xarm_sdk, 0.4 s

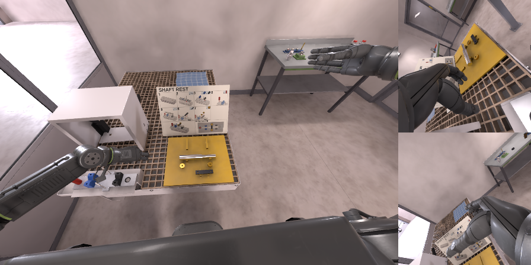R 457 -345 1454, 48 85 -21, 82 -52 -24, 81, tips 13 -10 103, 18 89 104, 3 90 105, -11 90 102, -24 88 86. L 433 241 1040, 33 4 -94, -16 99 -2, 56, tips 13 -5 105, 20 -74 105, 6 -73 105, -8 -33 55, -18 -33 50. Base. Camera 127 -8 1599, 61 -6 -79, -10 -99 0
right.set_servo_cartesian([456.8, -344.9, 1454.5, -131.7, -71.5, 10.5])
right.set_gripper_position(850)
right.move_thumb(12.5, -10.4, 103.3)
right.move_index(17.8, 89.0, 104.3)
right.move_middle(3.3, 89.6, 105.3)
right.move_ring(-10.6, 89.9, 102.2)
right.move_little(-23.7, 87.8, 85.8)
left.set_servo_cartesian([433.3, 240.8, 1040.1, -178.8, 19.6, -170.2])
left.set_gripper_position(593)
left.move_thumb(12.6, -4.7, 104.8)
left.move_index(20.0, -74.0, 105.0)
left.move_middle(5.6, -73.2, 105.3)
left.move_ring(-8.2, -33.4, 55.4)
left.move_little(-17.9, -33.0, 49.6)
base.move(0.0, 0.0, 0.0)

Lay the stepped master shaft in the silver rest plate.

right.set_servo_cartesian([456.9, -345.1, 1454.4, -131.6, -71.6, 10.5])
left.set_servo_cartesian([442.8, 183.3, 1040.6, -183.2, 19.4, -192.2])
left.move_thumb(12.6, -4.6, 104.8)
left.move_index(19.9, -73.6, 105.4)
left.move_middle(5.6, -73.3, 105.3)
left.move_little(-17.7, -33.1, 49.1)
